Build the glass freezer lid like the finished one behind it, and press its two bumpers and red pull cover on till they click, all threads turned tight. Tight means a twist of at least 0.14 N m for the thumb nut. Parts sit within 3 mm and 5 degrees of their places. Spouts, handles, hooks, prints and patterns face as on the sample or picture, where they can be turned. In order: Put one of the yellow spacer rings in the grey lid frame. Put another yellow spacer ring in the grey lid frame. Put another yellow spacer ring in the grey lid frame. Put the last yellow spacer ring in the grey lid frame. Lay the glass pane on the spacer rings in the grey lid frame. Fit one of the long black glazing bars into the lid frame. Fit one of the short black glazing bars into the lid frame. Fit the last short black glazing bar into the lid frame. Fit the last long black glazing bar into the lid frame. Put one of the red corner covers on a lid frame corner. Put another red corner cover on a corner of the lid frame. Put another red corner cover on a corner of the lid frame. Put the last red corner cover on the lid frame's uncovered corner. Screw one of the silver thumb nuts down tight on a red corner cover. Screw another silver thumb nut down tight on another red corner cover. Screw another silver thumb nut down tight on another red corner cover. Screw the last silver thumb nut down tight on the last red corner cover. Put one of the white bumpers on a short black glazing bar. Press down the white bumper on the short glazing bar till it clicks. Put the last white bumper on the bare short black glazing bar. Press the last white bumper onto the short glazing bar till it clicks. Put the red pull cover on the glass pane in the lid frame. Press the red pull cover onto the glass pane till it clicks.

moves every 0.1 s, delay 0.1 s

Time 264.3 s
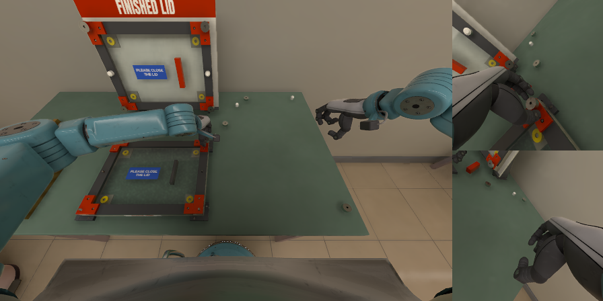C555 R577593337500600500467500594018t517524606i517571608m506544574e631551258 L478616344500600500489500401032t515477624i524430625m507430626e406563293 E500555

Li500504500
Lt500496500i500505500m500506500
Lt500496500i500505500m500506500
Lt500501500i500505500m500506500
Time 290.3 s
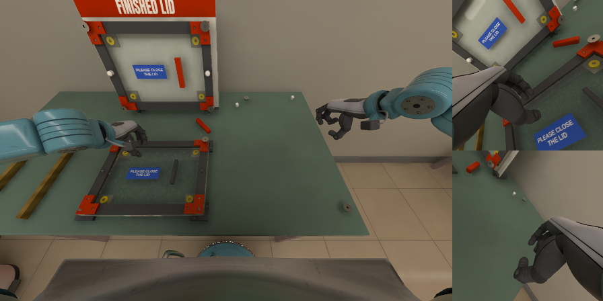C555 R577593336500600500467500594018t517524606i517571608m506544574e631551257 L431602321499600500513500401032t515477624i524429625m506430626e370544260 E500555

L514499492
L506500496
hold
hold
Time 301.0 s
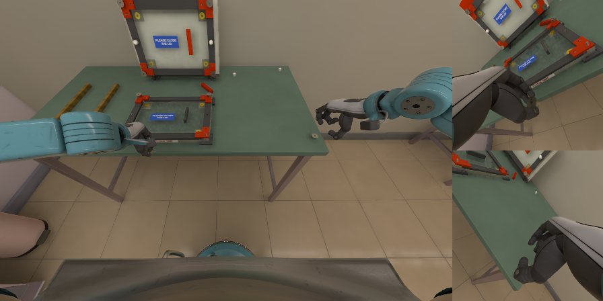C555 R577593336500600500467500594018t517524606i517571608m506544574e631551258 L435602320499600500528500404017t515470624i524436625m507438626e375545268 E500555

Lm499507497
hold
hold
L490501506
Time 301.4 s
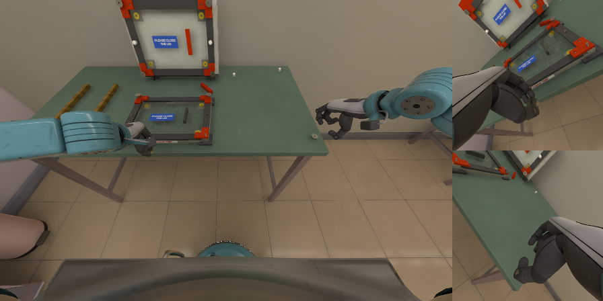C555 R577593336500600500467500594018t517524606i517571608m506544574e631551257 L435602320499600500528500404017t515470624i524436625m506439625e375545268 E500555

L480501513
L470502519
L464503523
L460503526
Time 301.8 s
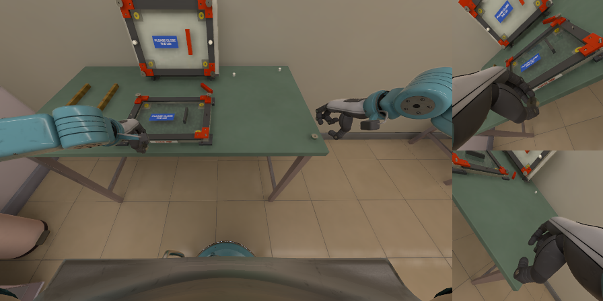C555 R577593336500600500467500594018t517524606i517571608m506544574e631551257 L426603326500600499528499404017t515470624i524436625m506439625e371544261 E500555

L459503527
L459503527
L459503526
L460503525
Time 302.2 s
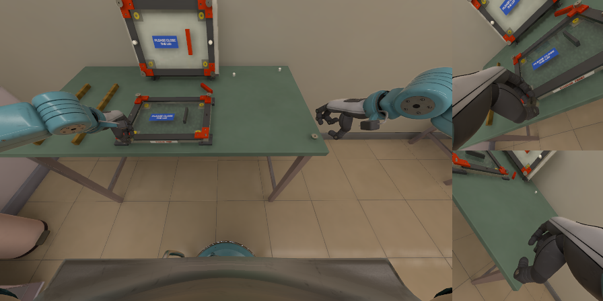C555 R577593336500600500467500594018t517524606i517571608m506544574e631551258 L410604336500600499528499404017t515470624i524436625m506439625e369544258 E500555

L462504525501499501500e501496503
L467506522e502498505
L473508518
L483513510
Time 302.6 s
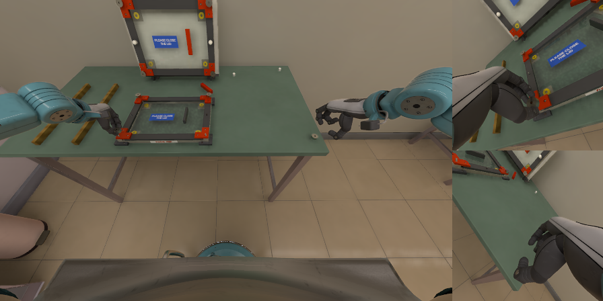C555 R577593336500600500467500594018t517524606i517571608m506544574e631551257 L393606347499600500529500404017t515470624i524436625m506439625e370543258 E500555

L492513505
L498509502
L499503501
Lt500488497m500507497
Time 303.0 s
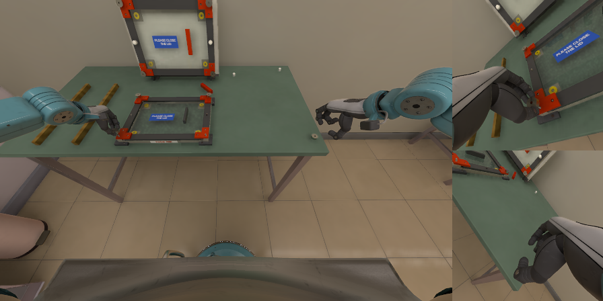C555 R577593336500600500467500594018t517524606i517571608m506544574e631551257 L389611349499600500528500404017t515470624i524436625m506439625e370545259 E500555

hold
hold
L500501499
L500503497
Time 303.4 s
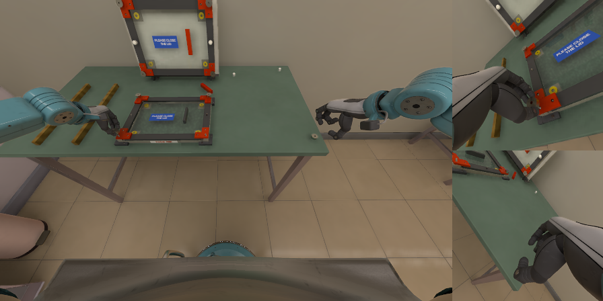C555 R577593336500600500467500594018t517524606i517571608m506544574e631551258 L389611349499600500529500404017t515470624i524436625m506439625e370545259 E500555

L500504497
L500505498
L500506499
L500506500
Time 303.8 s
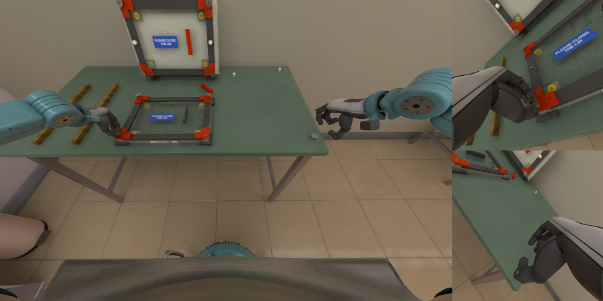C555 R577593336500600500467500594018t517524606i517571608m506544574e631551258 L389613348499600500529500404017t515470624i524436625m506439625e370545259 E500555

L500506500
L500506500
L500506499
L500506499
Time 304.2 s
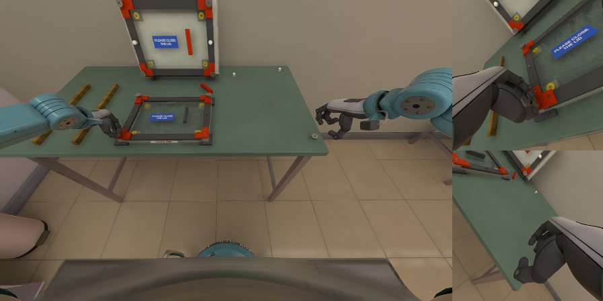C555 R577593337500600500467500594018t517524606i517571608m506544574e631551258 L389614348499600500529501404017t515470624i524436625m506439625e370546259 E500555

L500500500
hold
hold
hold
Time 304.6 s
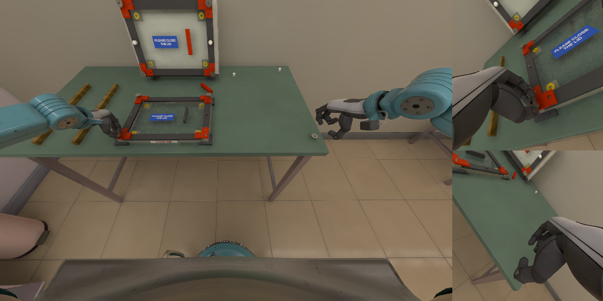C555 R577593336500600500467500594018t517524606i517571608m506544574e631551258 L389614348499600500529500404017t515470624i524436625m506439625e370546259 E500555

hold
hold
L500501500500511500500
L500501499499522500500
L500501499499529500500
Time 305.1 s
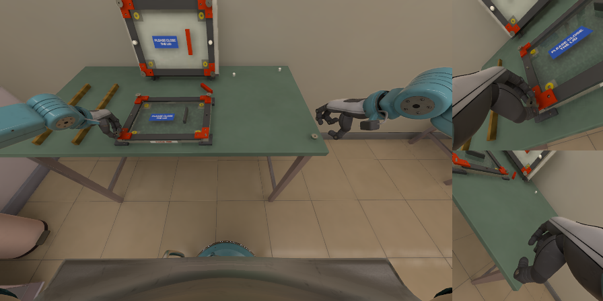C555 R577593336500600500467500594018t517524606i517571608m506544574e631551258 L389614348499600500514500401017t515470624i524436625m506438625e370546258 E500555

L500502499500532500500t501489497
L499501499501525500500t500495499i500503500m500503499
L499501500500513500500t500501500i500499500m500501500
Lm500499500
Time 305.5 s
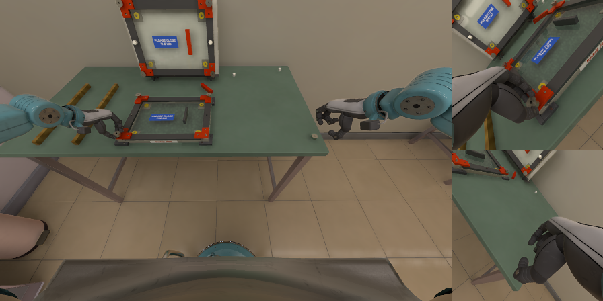C555 R577593336500600500467500594018t517524606i517571608m506544574e631551258 L389614348499600500480500402019t515470624i524435625m506438626e369545257 E500555

Lt500502500i500498500m500498500
L500501499
Lt500500499i500501500m500500499
L496500507t500505500i500496500m500494500
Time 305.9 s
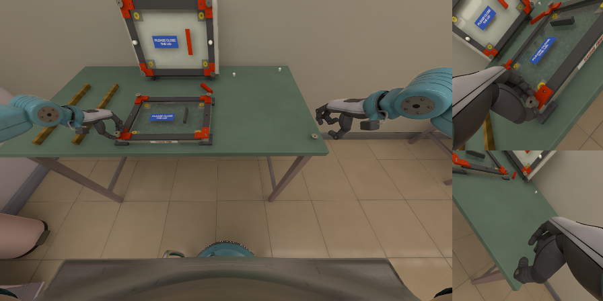C555 R577593336500600500467500594018t517524606i517571608m506544574e631551258 L389615348499600500480500402022t515472624i524433625m506436626e370545257 E500555

L490501518500500499500i500494500m500492500
L494501525i500495500m500494500
L503500525t501500500i500499500m500498500
L514499516
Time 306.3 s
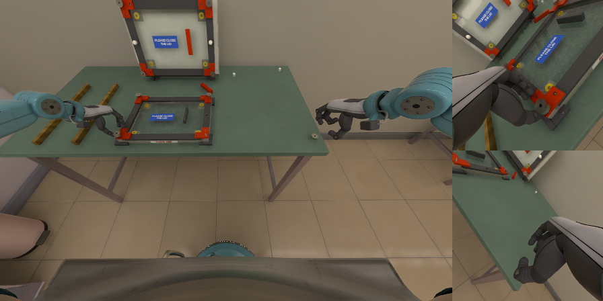C555 R577593336500600500467500594018t517524606i517571608m506544574e631551257 L387615356500600500480500402035t513479624i524429625m506429625e373547265 E500555

L521499506
L521500493500499500500t505499500m500501500e498495497
L515501481500498500500t507502501e493493489
L499502477500496500500t505506501
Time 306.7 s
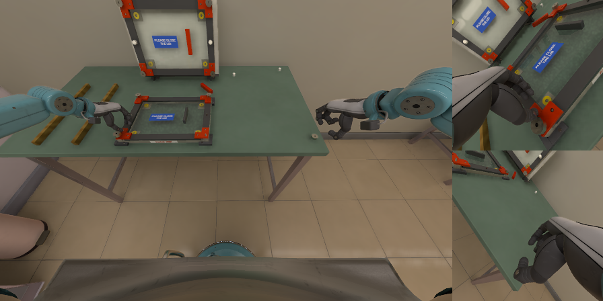C555 R577593336500600500467501594018t517524606i517571608m506544574e631551257 L394614357500600500480500402027t514471623i524429625m506429625e374547266 E500555

L485502481500495500500t502507501
L478502492499495500500t499506501
L476501506500494500500t495504501
L485500516500494500500t494500500
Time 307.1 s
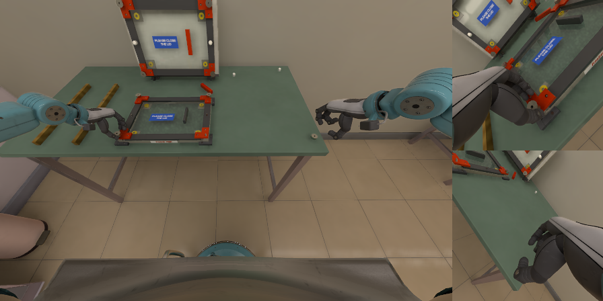C555 R577593337500600500467500594018t517524606i517571608m506544574e631551258 L387615352500600500488500401037t519482625i524429625m506430625e371546261 E500555

L498500522500495500500t495497499
L511500518500495500500t497495499
L520500508501494500500t500494499
L520499495501494500500t504495500
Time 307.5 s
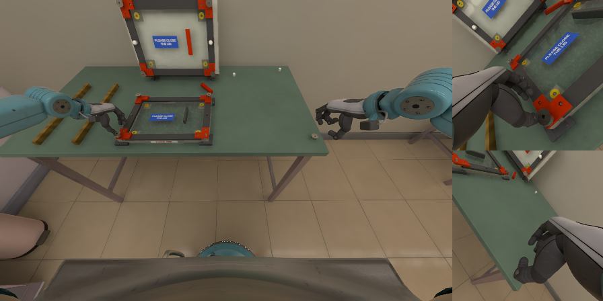C555 R577593336500600500467501594018t517524606i517571608m506544574e631551257 L388615358500600499495499400034t509479624i524429625m506430625e374546266 E500555

L516500484500494500500t508500501
L502502478499494500500t507506502
L487503478499494500500t504509502
L478503488500494500500t499510502
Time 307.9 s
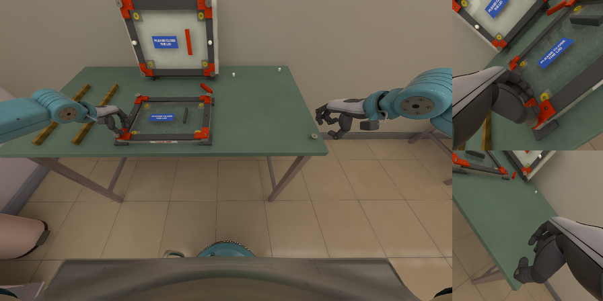C555 R577593337500600500467500594018t517524606i517571608m506544574e630551258 L392615353500600500503500400026t519471624i524429625m506430625e372546263 E500555

L475502502500494500500t495508501
L482501514500494500500t493502500
L495500522500494500500t495497499
L508500519500494500500t497494499e510499519
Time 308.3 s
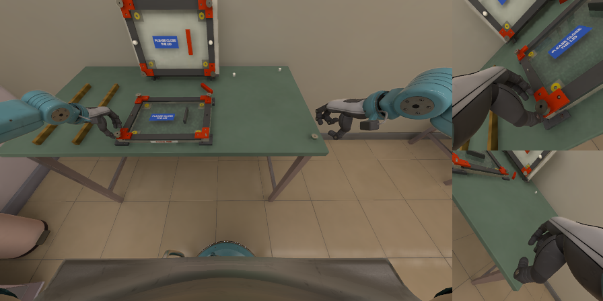C555 R577593337500600500467500594018t517524606i517571608m506544574e631551258 L385616356500600499512499401039t513483625i524429625m506430625e373547264 E500555

L519499511501494500500t501493499
L522499498501494500500t505494500
L519500485500494500500t508499501
L505502478500494500500t507505502
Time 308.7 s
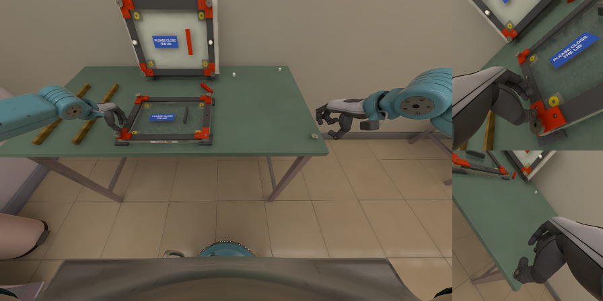C555 R577593336500600500467500594018t517524606i517571608m506544574e631551257 L392615356501600500520500402025t515469623i524429625m506430625e373546266 E500555

L490502478500494500500t503508502
L480502487500495500500t499508501
L475502499500496501500t495506501
L480501512500497501500t493500500
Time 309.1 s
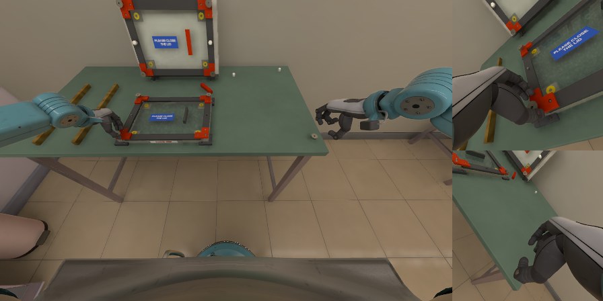C555 R577593337500600500467500594018t517524606i517571608m506544574e631551258 L386616351500600500527500404039t519484625i524429625m506430625e371546261 E500555

L492500521t494495499
L507499520t498493499
L519499513t501493499
L523499501t505495500
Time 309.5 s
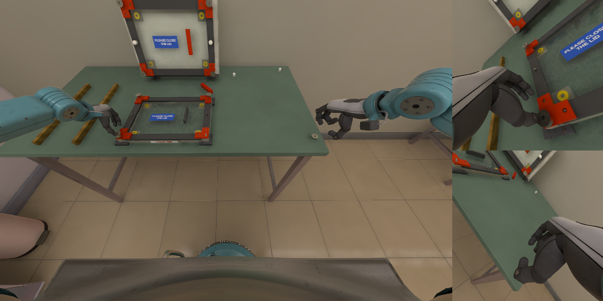C555 R577593336500600500467501594018t517524606i517571608m506544574e631551257 L386616358500600500528500404030t509475624i524429625m506430625e374547267 E500555

L521500488t507500500
L508502479t506505501
L493502477t503507501
L483501484t499508501e491494484
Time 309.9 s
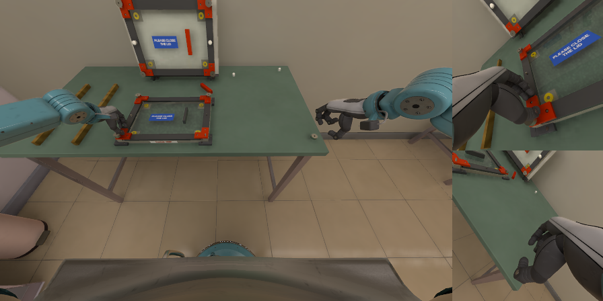C555 R577593337500600500467500594018t517524606i517571608m506544574e631551258 L391616352500600500528500404028t521473624i524429625m506430625e372547263 E500555

L476501493t495507501
L482500493t493502500
L495500484t494498500
L514500485t498497500
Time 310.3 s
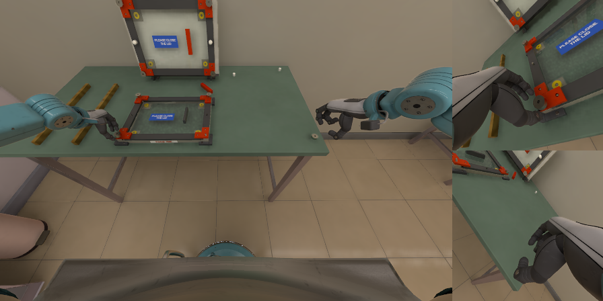C555 R577593336500600500467500594018t517524606i517571608m506544574e631551257 L385616347500600500528500404035t515480624i524429625m506430625e370545258 E500555

L529499497t500497500
L527500512i500501500
L511501521
L489500516
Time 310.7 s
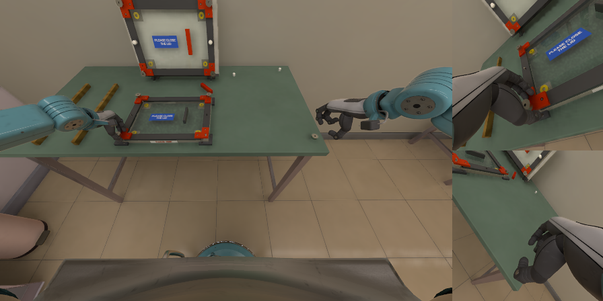C555 R577593336500600500467500594018t517524606i517571608m506544574e631551257 L393616351500600500528500404033t515478625i524430625m506430625e372546263 E500555

L471500502
L472500488t500499500
L486500479t496496499
L511500484
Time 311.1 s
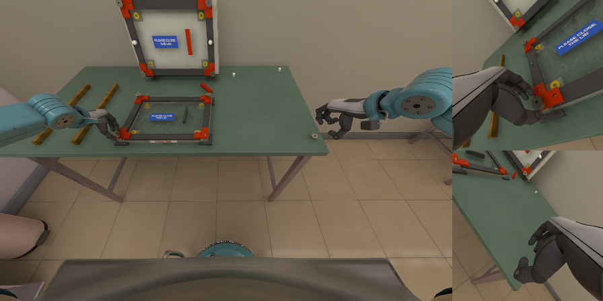C555 R577593336500600500467500594018t517524606i517571608m506544574e631551258 L385616348500600500528500404033t515478625i524430625m506430625e370546258 E500555

L529500497e503498507
L528500512
L513500521i500504499
L490500516i500501500
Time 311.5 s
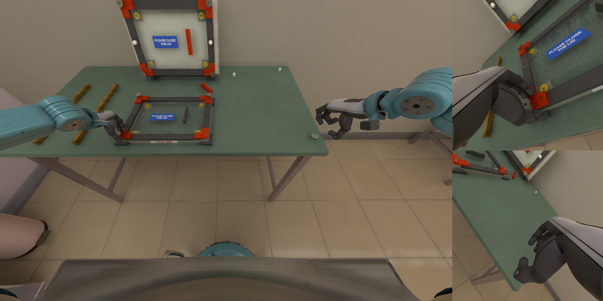C555 R577593337500600500467500594018t517524606i517571608m506544574e631551258 L393616351500600500528500404032t515477624i524430625m506429625e372546263 E500555

L471500502
L472500488
L485500478
L511501484
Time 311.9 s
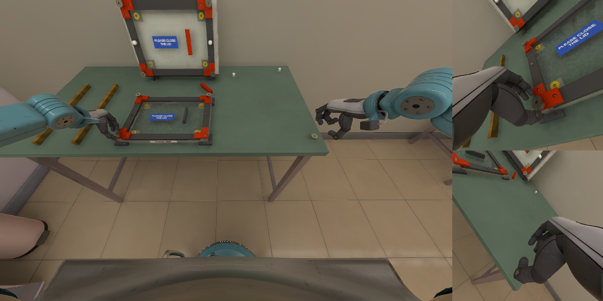C555 R577593337500600500467500594018t517524606i517571608m506544574e631551258 L385616347500600500528500404033t515478624i524430625m506430625e370545258 E500555

L530500498
L529500512
L512500521
L489500516
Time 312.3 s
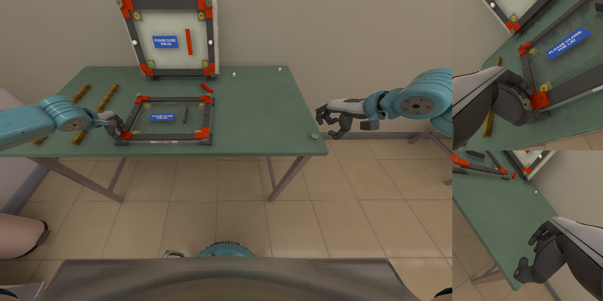C555 R577593336500600500467500594018t517524606i517571608m506544574e631551258 L393616351500600500528500404032t515477624i524430626m506429625e372546263 E500555

L471500503
L472500488
L486500478
L511501484e495496489
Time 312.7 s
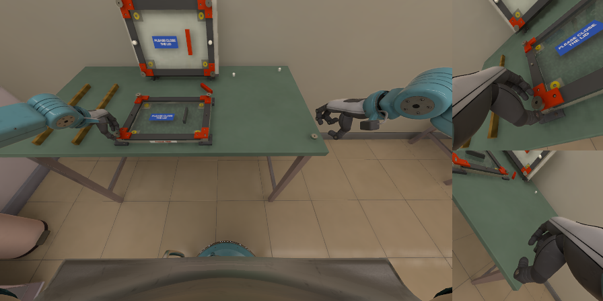C555 R577593337500600500467500594018t517524606i517571608m506544574e631551258 L385616347500600500528500404033t515478624i524430626m506430625e370546258 E500555

L529500498e503499507
L528500512e508500518
L512500521
L496500513
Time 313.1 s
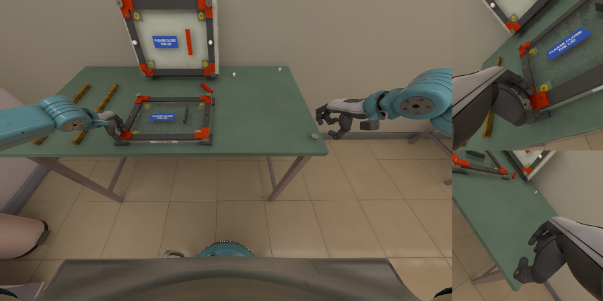C555 R577593336500600500467500594018t517524606i517571608m506544574e631551258 L393616351500600500528500404032t515477624i524430626m506429625e372546263 E500555

L487500496
L488500487
L494500492
hold
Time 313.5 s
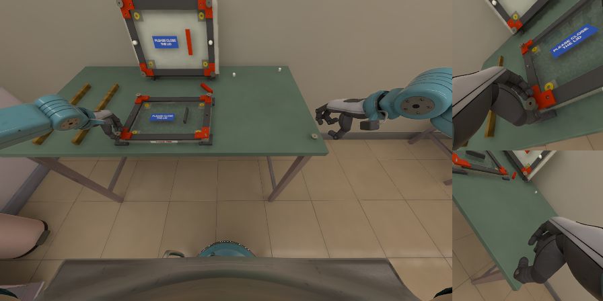C555 R577593337500600500467500594018t517524606i517571608m506544574e631551258 L390616349500600500528500404032t515477624i524430626m506430625e371546261 E500555

hold
hold
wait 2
Lt500498500i500504500m500504500
Lt500496500i500506500m500505500
